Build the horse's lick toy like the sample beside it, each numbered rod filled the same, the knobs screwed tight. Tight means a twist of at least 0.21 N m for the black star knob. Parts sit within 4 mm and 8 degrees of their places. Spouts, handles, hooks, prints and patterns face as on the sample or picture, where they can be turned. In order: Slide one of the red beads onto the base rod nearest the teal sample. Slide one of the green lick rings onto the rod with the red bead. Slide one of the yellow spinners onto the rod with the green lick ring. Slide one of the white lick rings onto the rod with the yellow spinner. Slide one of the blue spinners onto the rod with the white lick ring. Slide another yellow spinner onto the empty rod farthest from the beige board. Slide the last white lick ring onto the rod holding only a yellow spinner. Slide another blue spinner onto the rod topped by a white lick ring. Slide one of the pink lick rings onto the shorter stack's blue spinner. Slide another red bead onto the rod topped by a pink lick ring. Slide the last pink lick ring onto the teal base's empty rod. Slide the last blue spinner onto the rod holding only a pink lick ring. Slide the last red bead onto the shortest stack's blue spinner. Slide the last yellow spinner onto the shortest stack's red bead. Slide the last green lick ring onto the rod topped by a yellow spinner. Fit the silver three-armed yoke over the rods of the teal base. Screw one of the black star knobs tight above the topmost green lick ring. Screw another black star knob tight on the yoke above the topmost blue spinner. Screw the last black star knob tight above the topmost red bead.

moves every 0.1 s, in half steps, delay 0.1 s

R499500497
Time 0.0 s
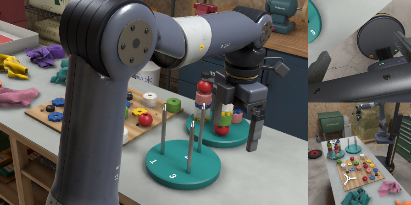C527 R548610429500600500547500412110e490537368

B500502500
B499508500
R500498500 B497517500
B495526500
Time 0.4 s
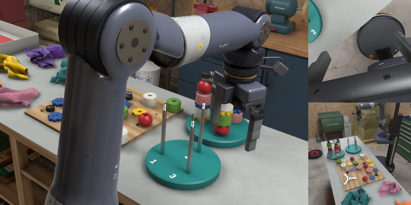C527 R547610430500600500547500412110e490537369

B494533500
B493540500
B492547500
B491553500
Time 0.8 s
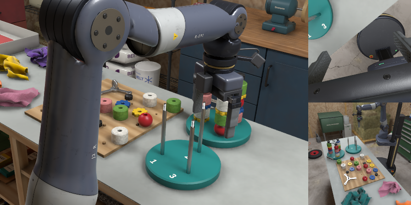C527 R537610443500600500547500412110e481537380

B490558500
B489562500
B489565500
B489568500
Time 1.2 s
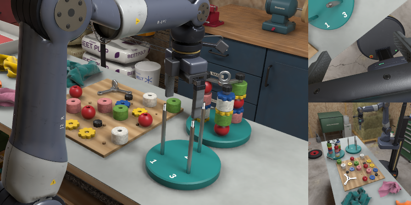C527 R521610464500600500547500412110e466537400

B488570501
B488569501
B488568500
B489566500
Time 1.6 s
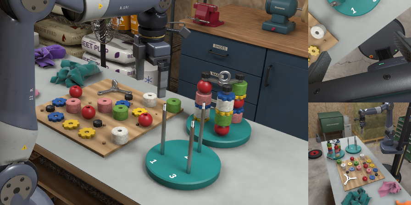C527 R502610489500600499548500412110e447537425

B489563500
B490560500
B491555500
B492549500
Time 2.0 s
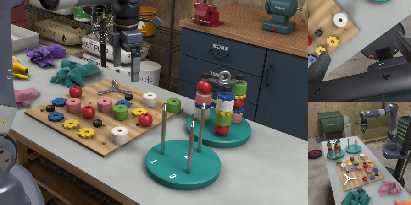C527 R485610510500600499548500412110e429537447

B492543500
B493537500
B495529500
B497521500
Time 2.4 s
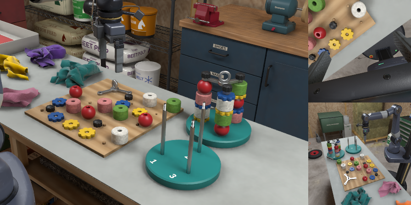C527 R474610525500600499548500412110e417537462

B498512500
hold
hold
hold
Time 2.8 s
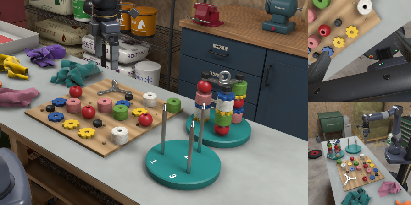C527 R471610528500600499548500412110e413537467

hold
R500502500500498500460
R509510499502492496460
R518524503506484492464
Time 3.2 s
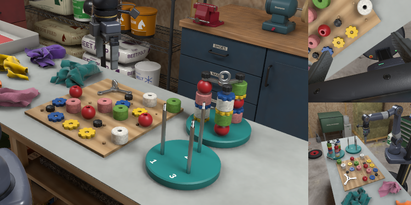C527 R471610528500600500549500413099e414537467

R533544510511472485500
R544560514515462480500
R549568517517456479500
R549568518521454481500
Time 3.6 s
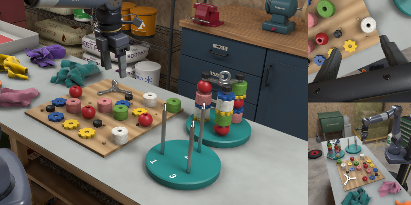C527 R479621531510599510568500426068e415537468

R548568520523454481500
R548568520525456482500
R543566520525458487500
R540566519524458489500
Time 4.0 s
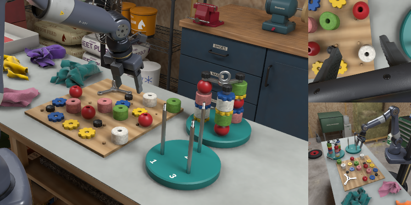C527 R490638537515593534590501457068e424540471

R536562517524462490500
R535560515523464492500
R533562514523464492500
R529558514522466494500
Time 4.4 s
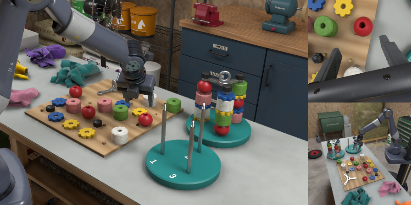C527 R497650540509586550598501481068e434545475

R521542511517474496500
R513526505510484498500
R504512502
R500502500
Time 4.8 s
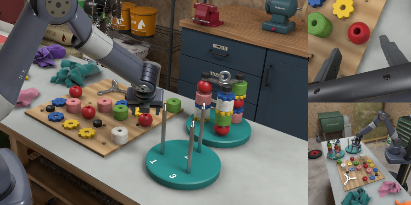C527 R501659542501580560600500497068e447552477

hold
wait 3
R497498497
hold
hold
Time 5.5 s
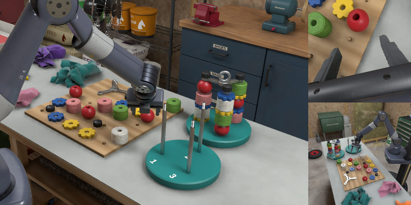C527 R501659542502580560600500497068e447553477

hold
R502498516
R505502535
R506522552
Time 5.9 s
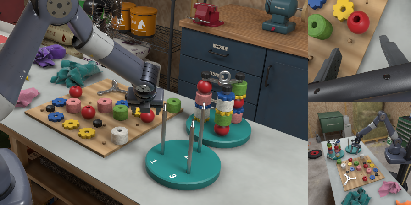C527 R502659545502580560600500497068e447553478

R507540560
R505552554
R503554545
R500540530
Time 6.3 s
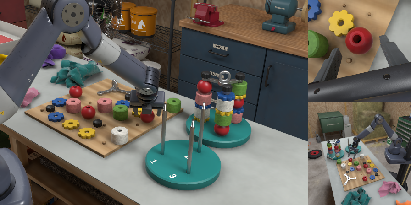C527 R503669557501580559600500497068e452560486

R499524519
R500508506
R498502499
hold
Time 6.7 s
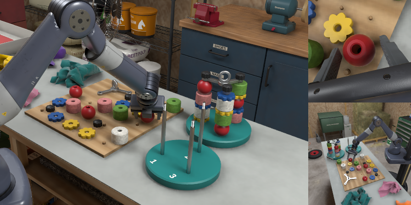C527 R503674560502580560600500497068e454565491

R499498497500500500460
R499498497500500500460
R499498497500500500460
R498498499500500500460
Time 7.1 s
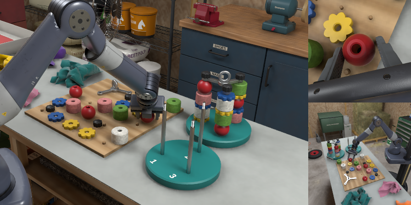C527 R503674560502580560600500497052e454565491

R498498499502500501490
R499498497502500501490
R499498497500500500490
hold
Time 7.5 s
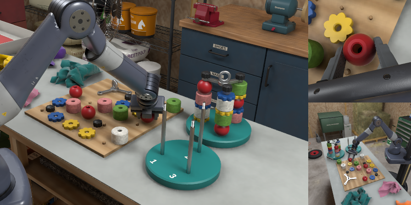C527 R503674560501580560600501497049e455565491

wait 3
R499498497
hold
hold
R499482497
R499460497
R504434491500498500500
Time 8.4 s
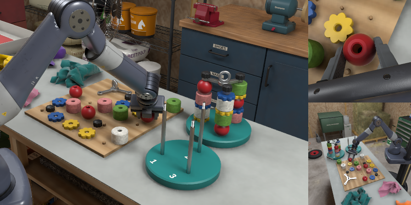C527 R503673560501580560600500497049e454564490

R511414483500496500500
R521408470500494500500
R530412459500494500500
R535418452500492500500
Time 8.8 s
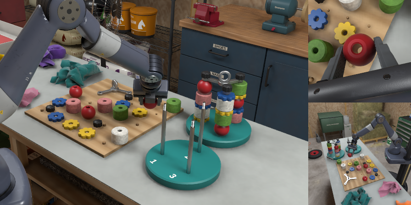C527 R506656557500580560600500500049e449557484

R538422446500490500500
R541424444500490500500
R542426442500490500500
R546434437500490500500
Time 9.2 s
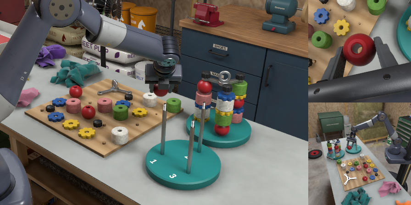C527 R514639546496580560600501506049e449553476

R550444432502488501500
R554454429502488501500
R556462424501488498500
R557476422501486498500
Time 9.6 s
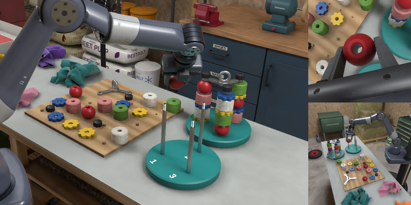C527 R526626532490580559599501515049e454555470

R559486423500486500500
R554494427500486500500
R546498437500488500500
R533500453500492500500
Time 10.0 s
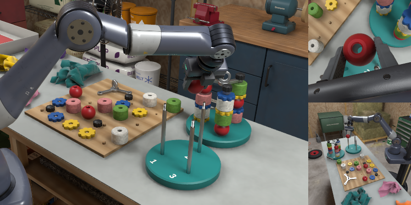C527 R539622515484580558597501525049e465564464

R519500471500496500500
R505498487
R500498496
hold
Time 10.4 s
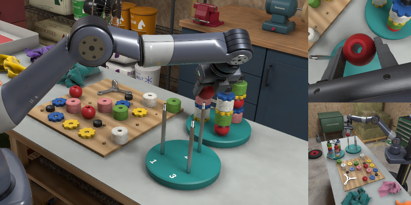C527 R544623508482580558596501529049e471570462

hold
hold
hold
R499498502
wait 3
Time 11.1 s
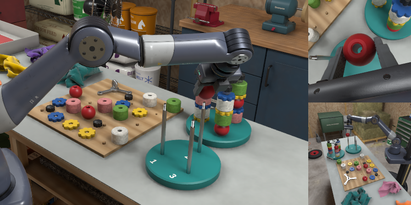C527 R544623509482580558596501529049e471571462

R496510500
R496524500
R496532500
R496538498
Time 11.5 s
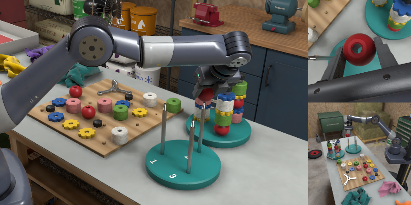C527 R544625509482580558596501529049e471571462

R496546498
R499554497
R498572499
R498588499
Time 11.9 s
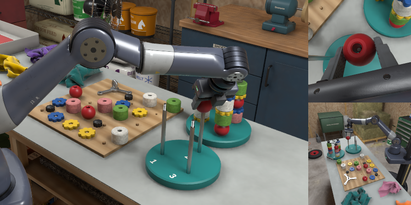C527 R544635509482580558596501529049e472572462

R498596499
R498598499
R498588499
R498576499
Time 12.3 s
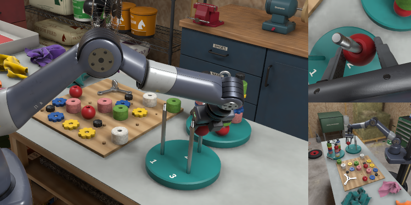C527 R544656509482580558596501529049e476578463

R498554499
R498532499501500498518
R498512499
hold
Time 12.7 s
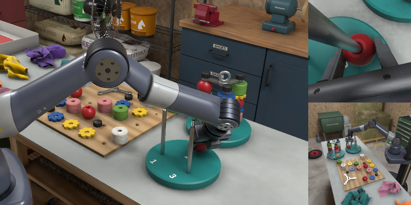C527 R543669509482580558596500529057e479584463

hold
hold
hold
R501484487
R506466476
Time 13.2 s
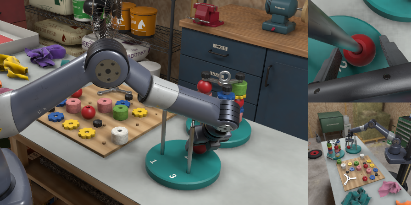C527 R543670509482580558596500529067e479584463

R510440461
R512420451500500500503
R512406451
R509404458
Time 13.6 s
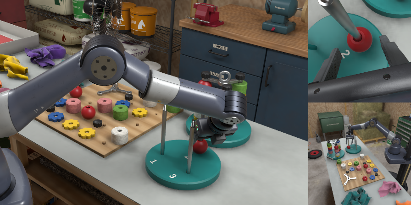C527 R546658501483580558596500529070e477580459

R505398472
R503396484
R491394501500502500500
R479400515
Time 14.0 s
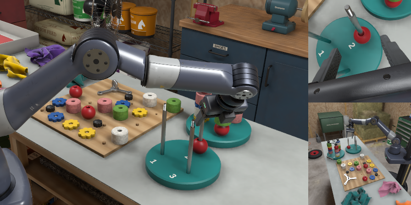C527 R548633494483580558596500529070e473573455

R458420537500504500500
R441444553500508500500
R427466565500510500500
R422488567500510500500
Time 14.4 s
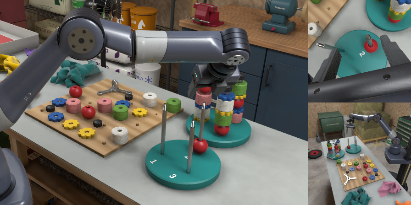C527 R540619502485580558597500525070e464563458

R421508569500510500500
R421518569500510500500
R425530566500510500500
R427540565500508500500
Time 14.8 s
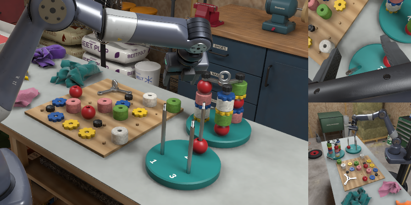C527 R521620519490580559599500516070e446548464

R431548560500508500500
R432554558500508500500
R435558555500508500500
R437562556502508501500
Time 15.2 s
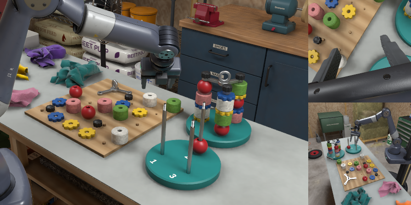C527 R508630530494580559599500511070e440546467

R437564556502508501500
R438562554500508500500
R436562553500508500500
R439562552500508500500
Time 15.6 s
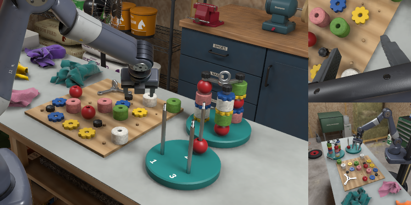C527 R494644543497580560600500505070e437545473

R444558550500508500500
R449550544500508500500
R461536531
R477520519500502500500
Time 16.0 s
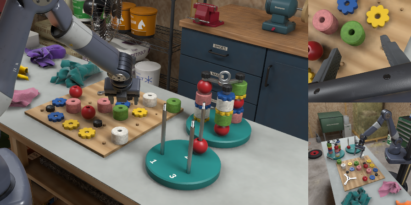C527 R481657554501580560600500498070e436548482

R491510507
hold
hold
hold
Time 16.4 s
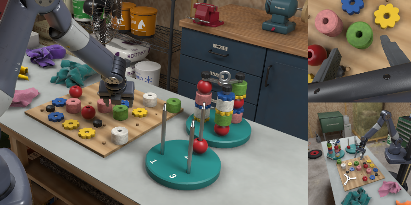C527 R478660557502580559600500497070e435549484

hold
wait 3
R501512507
R500528520
R501544533
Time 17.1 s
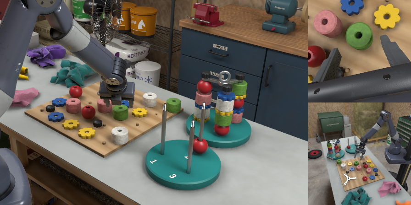C527 R478662558502580560600500497070e436549485

R502552538
R500542530
R501524518
R500510506
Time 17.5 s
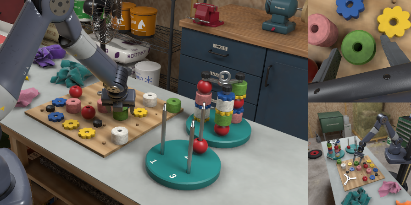C527 R479672565502580559600500497070e441556493

hold
hold
R499498497502500501460
R499498497502500501460
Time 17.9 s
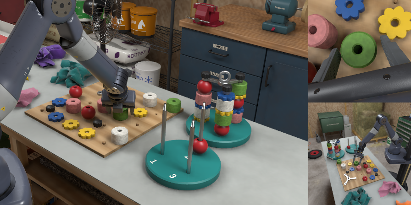C527 R478673566502580560600500497070e442557494

R499498497500500500460
R498498499500500500460
R500498500500500500490
R501498498500500500490
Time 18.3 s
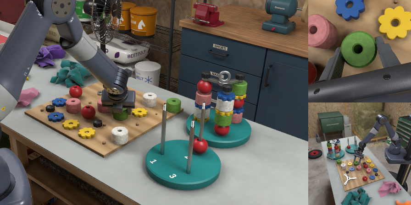C527 R478673566501580560600500497054e442557494

R499498497500500500490
R499498497
hold
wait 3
R501480498
